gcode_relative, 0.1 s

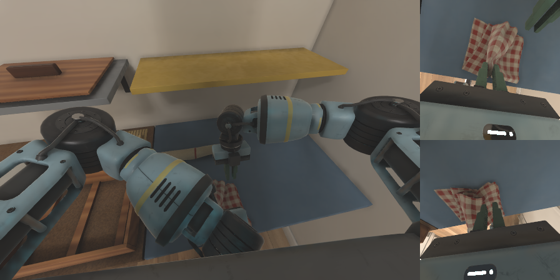R 428 -105 89, -30 -3 -95, 9 -100 1, 12. L 305 -38 97, 46 4 -89, 8 -100 0, 12. Base. Head -6 47. Camera 175 -8 549, 68 -7 -73, -10 -100 0

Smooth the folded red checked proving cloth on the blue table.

T1 G91 G1 X-9.8 Y-5.9 Z-5.2
T2 G91 G1 X12.4 Y7.2 Z-6.8 A-0.4 B1.3 C0.6 S12.2
